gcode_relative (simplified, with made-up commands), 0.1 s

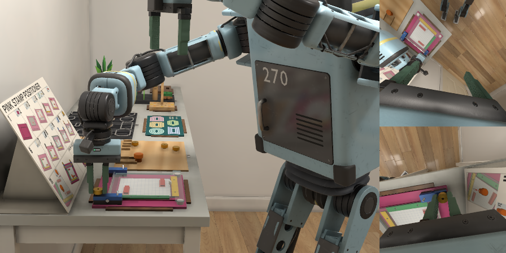R 541 -180 869, 0 1 -100, 89 -45 0, 22. L 430 -43 1228, 0 0 -100, 0 100 0, 110. Base. Camera 979 879 1325, -54 -81 -25, -84 55 4

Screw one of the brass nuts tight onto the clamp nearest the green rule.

T1 G91 G1 X0.0 Y0.0 Z0.0 A0.0 B0.0 C0.0 S16.6
